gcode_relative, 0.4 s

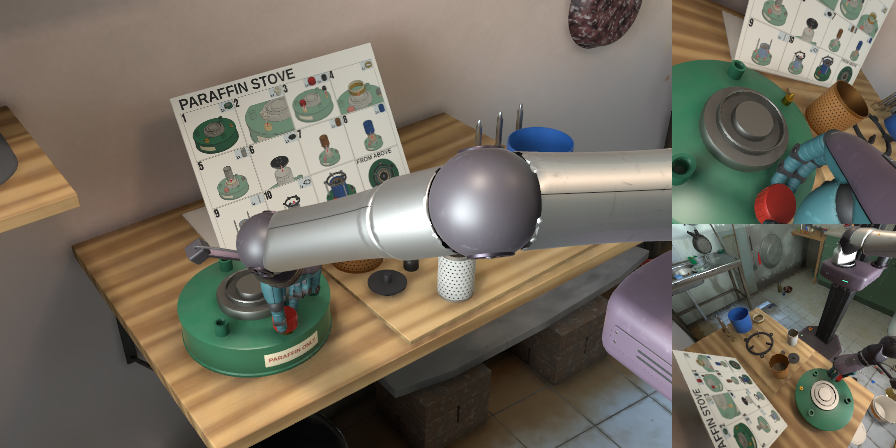R 538 369 89, 0 1 -100, 78 -62 0, 28, tips 15 23 124, 24 66 125, 6 67 125, -10 43 56, -22 42 51. Base. Camera -318 747 868, 73 -40 -56, -51 -86 -4

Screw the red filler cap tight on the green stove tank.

G91 G1 X0.0 Y0.0 Z0.0 A0.0 B0.0 C0.0 S40.2
M100 (thumb) -2.0 -32.0 7.2
M100 (index) 1.8 18.4 3.3
M100 (middle) 0.3 17.3 3.3
M100 (ring) 0.1 -1.1 1.2
